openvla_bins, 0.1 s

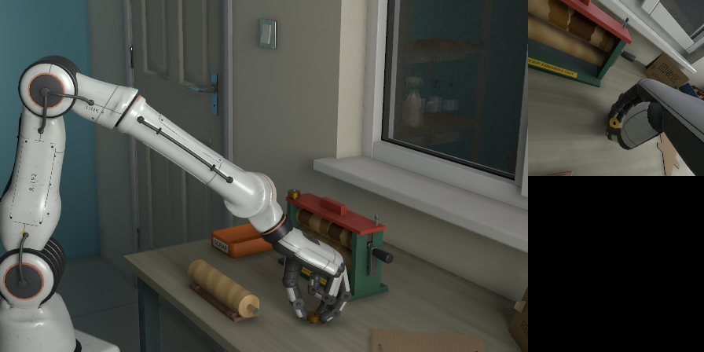R 100 274 1621, -1 96 27, 99 -2 12, 19, tips 21 45 176, 33 84 178, 8 87 178, -14 61 80, -31 59 72. Base. Camera 1485, 1 -96 -27

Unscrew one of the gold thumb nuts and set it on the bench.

128 128 128 128 128 128 8 128 125 129 129 129 129 128 128 128 128 128 128 128 128 128 128 128 128
